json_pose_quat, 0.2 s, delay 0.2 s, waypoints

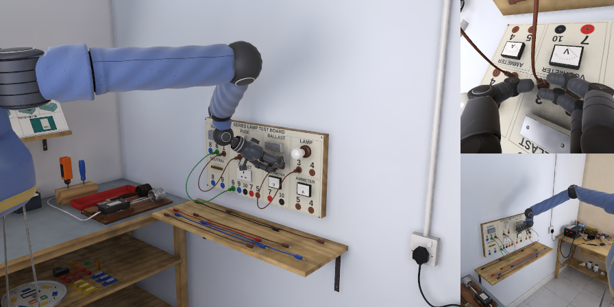R 919 -669 1084, 49 -69 -54, 69 68 -25, 13, tips 0 -17 159, 15 25 161, -15 12 159. Base. Camera -832 -1059 1577, 92 31 -24, 32 -95 -1
{"arm": {"position": [0.919, -0.669, 1.084], "rotation": [0.389, 0.280, 0.831, -0.284], "gripper": 0.013, "thumb": [0.000, -0.017, 0.159], "index": [0.015, 0.025, 0.161], "middle": [-0.015, 0.012, 0.159]}, "base": [0.000, 0.000, 0.000]}

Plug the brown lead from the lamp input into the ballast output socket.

{"arm": {"position": [0.917, -0.671, 1.082], "rotation": [0.430, 0.285, 0.813, -0.268], "gripper": 0.016, "thumb": [0.000, -0.019, 0.159], "index": [0.015, 0.020, 0.160], "middle": [-0.015, 0.017, 0.159]}, "base": [0.000, 0.000, 0.001]}
